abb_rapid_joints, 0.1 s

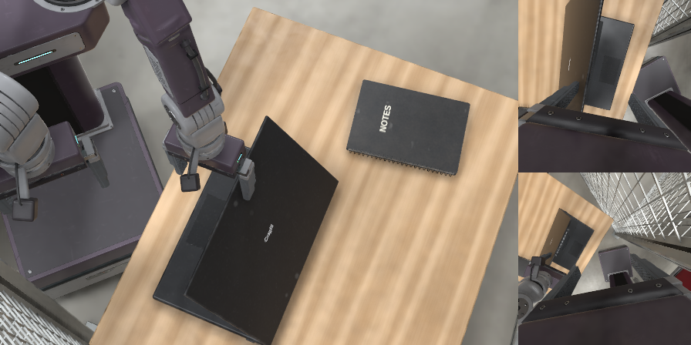R joints -37 31 78 0 70 37, 401 67 408, 0 0 -100, 0 -100 0, 110. L joints 16 44 122 -3 10 -59, 378 283 181, 6 2 -100, -71 -70 -6, 110. Torso joints 750. Camera 832 199 1423, -33 12 -94, 38 93 -2
T_ROB_R: MoveAbsJ [-36.7,31.3,78.4,0.0,70.3,36.7], vmax, fine, tool0;
T_ROB_R: g_MoveTo 110.0;
T_ROB_L: MoveAbsJ [16.2,44.1,122.2,-2.6,10.1,-58.8], vmax, fine, tool0;
T_ROB_L: g_MoveTo 110.0;
Set_torso [749.8];

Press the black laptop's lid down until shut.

T_ROB_R: MoveAbsJ [-36.7,31.5,78.3,0.0,70.3,36.7], vmax, fine, tool0;
T_ROB_L: MoveAbsJ [13.0,50.3,125.9,-5.0,2.1,-53.1], vmax, fine, tool0;
